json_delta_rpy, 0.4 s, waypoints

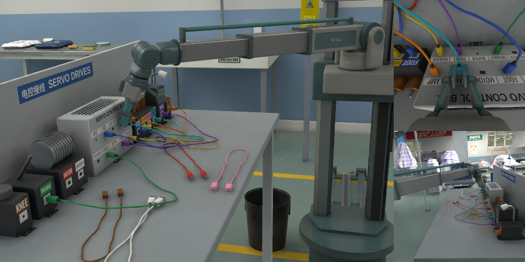R 752 -716 117, 0 -37 -93, 100 0 0, 14. Base. Camera 2114 -59 537, -91 -28 -30, -28 96 -4

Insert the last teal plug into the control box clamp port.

{"arm": {"position": {"x": 0.2, "y": 2.1, "z": 0.0}, "rotation": {"roll": -0.1, "pitch": 0.0, "yaw": 0.0}, "grip": 0.27}}
